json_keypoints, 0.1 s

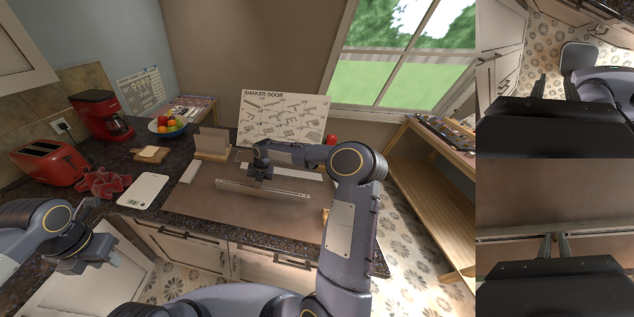R 543 -121 1001, 2 0 -100, -26 -97 -1, 14. L 201 329 1126, 0 0 -100, 0 -100 0, 36. Base. Head -2 41. Camera 56 -3 1599, 75 -3 -66, -4 -100 0
{"right": {"points": [541.0, -121.1, 1120.7, 547.7, -103.9, 1000.9, 538.9, -137.2, 1000.6]}, "left": {"points": [200.9, 329.4, 1246.3, 201.0, 301.3, 1126.3, 201.0, 357.2, 1126.2]}, "base": [0.0, 0.0, 0.000], "head": [-0.039, 0.716]}

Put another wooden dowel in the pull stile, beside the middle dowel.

{"right": {"points": [541.2, -121.3, 1124.9, 547.8, -104.2, 1005.1, 539.0, -137.4, 1004.8]}, "base": [0.1, 0.2, 0.000]}
